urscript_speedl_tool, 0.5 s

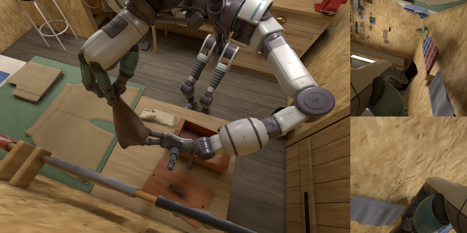R -137 306 222, -25 94 -23, -68 -34 -65, 0, tips 22 50 153, 31 64 155, 5 58 153. L -57 562 165, -46 -70 -55, 77 1 -64, 119, tips 21 13 152, 30 -130 154, 5 -130 155. Camera 1690, 2 88 48, 100 -2 0

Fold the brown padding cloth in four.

speedl(in_tool([0.000, 0.000, 0.000, 0.00, 0.00, 0.00]), a=5) # right
rq_move(254) # right
set_thumb([0.000, 0.000, 0.000]) # right
set_index([0.000, 0.000, 0.000]) # right
set_middle([0.000, 0.000, 0.000]) # right
speedl(in_tool([-0.036, -0.001, 0.025, 0.00, 0.00, 0.00]), a=5) # left
rq_move(0) # left
set_thumb([0.000, 0.000, 0.000]) # left
set_index([0.000, 0.000, 0.000]) # left
set_middle([0.000, 0.000, 0.000]) # left
